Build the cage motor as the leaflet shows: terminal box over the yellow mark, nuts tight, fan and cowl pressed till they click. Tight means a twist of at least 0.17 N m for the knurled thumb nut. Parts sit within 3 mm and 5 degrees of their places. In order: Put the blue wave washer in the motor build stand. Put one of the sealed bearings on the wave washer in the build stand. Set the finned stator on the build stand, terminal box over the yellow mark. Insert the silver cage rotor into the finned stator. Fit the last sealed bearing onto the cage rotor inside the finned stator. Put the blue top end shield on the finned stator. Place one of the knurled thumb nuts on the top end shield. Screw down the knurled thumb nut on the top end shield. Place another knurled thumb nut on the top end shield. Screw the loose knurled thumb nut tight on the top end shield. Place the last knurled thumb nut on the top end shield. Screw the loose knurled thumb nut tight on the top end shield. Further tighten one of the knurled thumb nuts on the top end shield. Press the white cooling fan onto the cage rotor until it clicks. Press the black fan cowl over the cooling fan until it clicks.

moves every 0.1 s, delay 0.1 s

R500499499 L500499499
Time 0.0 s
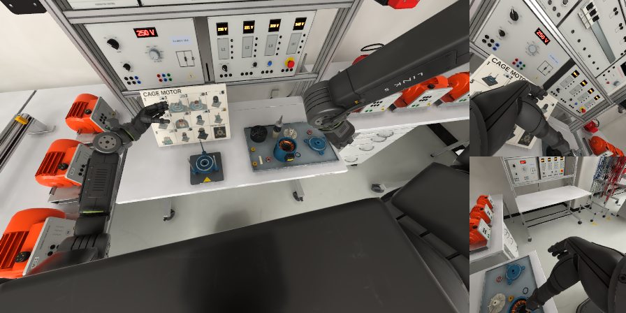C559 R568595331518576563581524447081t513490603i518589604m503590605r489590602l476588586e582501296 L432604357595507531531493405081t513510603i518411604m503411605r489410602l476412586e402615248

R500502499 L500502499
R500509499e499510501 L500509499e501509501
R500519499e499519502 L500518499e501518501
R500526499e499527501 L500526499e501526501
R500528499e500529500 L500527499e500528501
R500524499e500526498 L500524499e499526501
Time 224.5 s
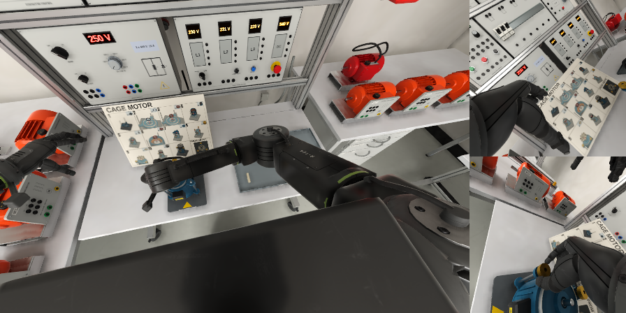C560 R432637297500600500412500548016t509520605i516560605m506538558r491534552l482533547e526590309 L388597306510591541479542412081t513510603i518411604m503410605r489410602l476412586e390592200

Rt487507499i512493500
Rt495509500i505492500
Rt504510500i498491499
Rt509511499i494489497
Rt510507500i495492498
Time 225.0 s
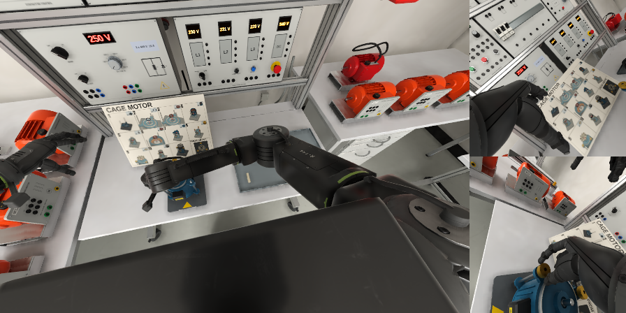C560 R432637297500600500412500548002t499529605i525550605m506538558r491534552l482533547e526590309 L388597306510591541479542412081t513510603i518411604m503410605r489410602l476412586e390592200

Ri496494498
Rt509506500i495494498
Rt510506499i495494497
Rt510507498i494494497
Rt511507497i494493497
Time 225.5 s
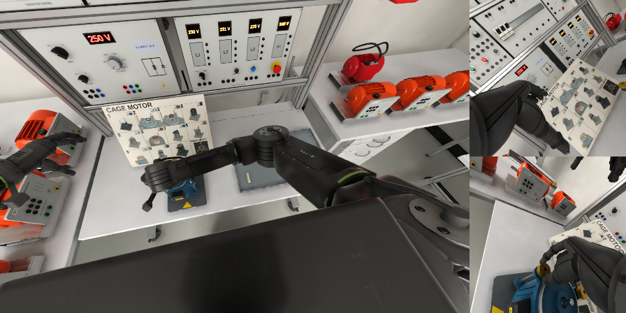C560 R432637297500600500412500548006t503527605i521552605m506538558r491534552l482533547e526590309 L388597306510591541479542412081t513510603i518411604m503410605r489410602l476412586e390592200

Rt511508497i494493497
Rt511510497
Ri497491497
Rt505500500i498501500
Rt503497500i498504500
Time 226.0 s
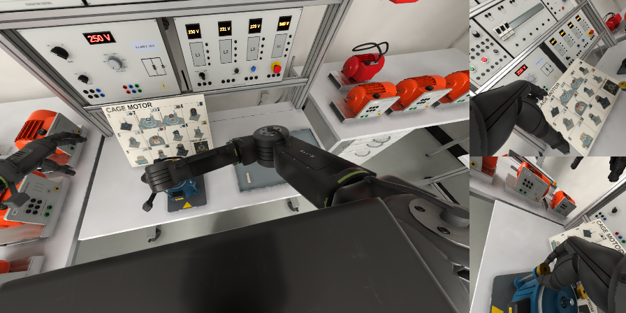C560 R432637297500600500412500548011t511523605i513556605m506538558r491534552l482533547e526590309 L388597306510591541479542412081t513510603i518411604m503410605r489410602l476412586e390592200

Rt502496499i499505500
Rt499497500i502504500
Rt492499500i507501500
Rt486504500i512496500
Rt486507500i513493500
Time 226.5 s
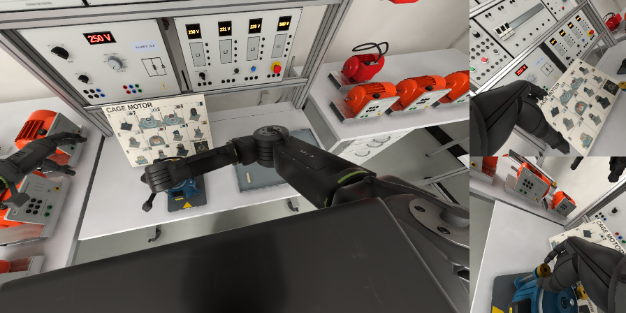C560 R432637297500600500412500548016t505520605i519559605m506538558r491534552l482533547e526590309 L388597306510591541479542412081t513510603i518411604m503410605r489410602l476412586e390592200

Rt492508500i508492500
Rt501510500i501491499
Rt507511500i495490498
Rt509511499i494490497
Rt509507500i495494498
